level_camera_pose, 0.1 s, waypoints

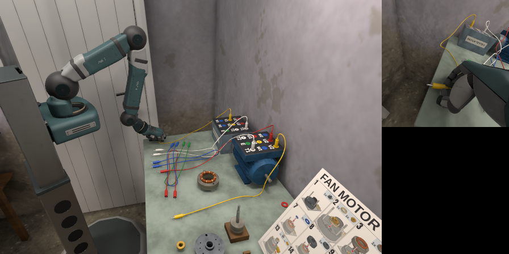R -204 661 1036, -3 93 36, 100 3 2, 2, tips 18 32 106, 19 56 107, 6 43 72. Base. Camera 657, -2 49 87, 100 3 0
R449665509497593536600503502002t500500500i500500500m500500500 B500500500

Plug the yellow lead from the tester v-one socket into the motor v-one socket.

R450665509509583555598501482001i500499500m500500501
